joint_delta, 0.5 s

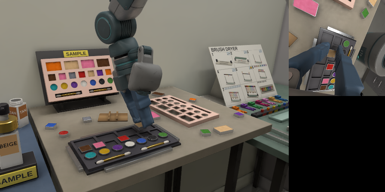R joints 16 24 111 -11 61 -77, 428 -158 43, -32 -9 -94, -89 38 26, 21. Torso joints 121. Base. Camera 132 315 291, 51 -80 -31, -84 -55 2

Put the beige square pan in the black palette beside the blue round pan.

R470494520513490529495 B500500500
